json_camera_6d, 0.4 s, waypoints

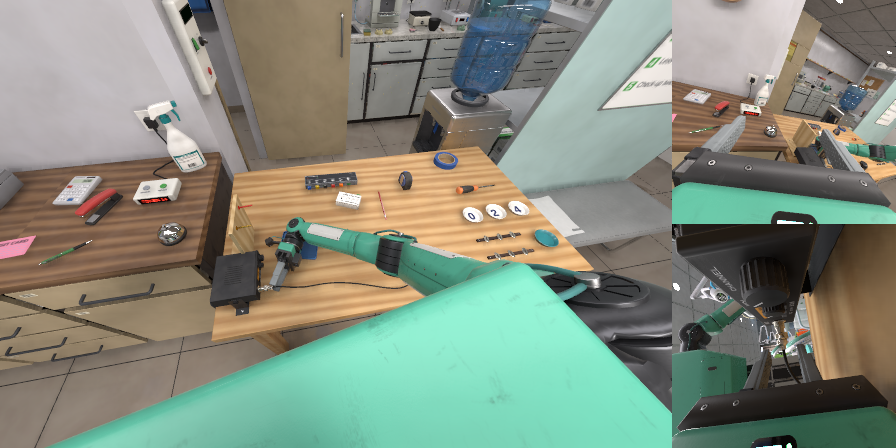R -186 186 695, -25 79 -56, -1 57 82, 38. L -681 179 249, 22 -73 64, 96 4 -29, 110. Base. Head -20 53. Camera 1530, 0 -60 -80
{"right": {"position": [-0.186, 0.186, 0.695], "rotation": [-0.967, -0.216, 0.135, -0.013, 0.573, 0.820], "gripper": 0.038}, "left": {"position": [-0.681, 0.179, 0.249], "rotation": [-0.190, -0.680, -0.708, 0.956, 0.037, -0.291], "gripper": 0.110}, "base": [0.000, 0.000, 0.000], "head": [-0.350, 0.921]}

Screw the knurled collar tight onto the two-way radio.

{"right": {"position": [-0.184, 0.186, 0.693], "rotation": [-0.962, -0.268, 0.056, -0.056, 0.393, 0.918], "gripper": 0.038}, "left": {"position": [-0.681, 0.179, 0.249], "rotation": [-0.189, -0.680, -0.708, 0.956, 0.038, -0.291], "gripper": 0.110}, "base": [0.000, 0.000, 0.000], "head": [-0.349, 0.921]}
